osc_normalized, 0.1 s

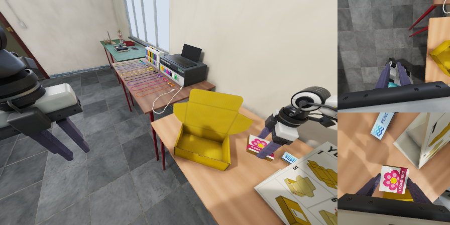R 439 -396 126, 1 -1 -100, -88 47 -1, 90. L 295 249 302, 0 0 -100, 63 -77 0, 26. Base. Camera 153 3 574, 74 3 -67, 4 -100 0

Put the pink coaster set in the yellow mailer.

[-0.049, 0.137, 0.002, 0.001, -0.003, 0.043, -0.25, 0.000, 0.000, 0.000, 0.000, 0.000, 0.000, 0.59, 0.000, 0.000, 0.000]
